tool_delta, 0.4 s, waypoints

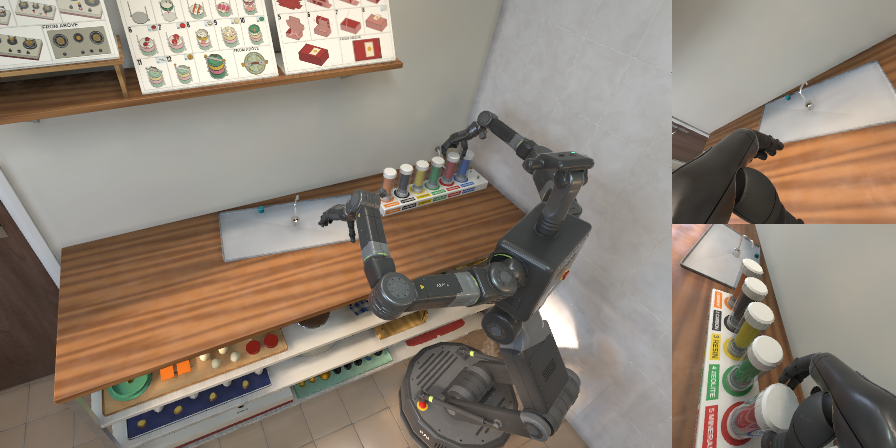R 600 1047 1644, 1 100 0, -98 1 22, 62, tips 15 8 125, 24 86 125, 6 86 126, -10 40 66, -21 39 60. L 57 955 1011, 0 100 0, 69 0 -72, 96, tips 15 12 123, 21 -106 124, 4 -106 125, -13 -107 122, -28 -104 102. Base. Camera 2064, 3 68 74, 100 -4 0

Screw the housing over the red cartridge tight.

R501501500500499481501t500500500i500501500m500501500l501500500 L499500500 B500500500
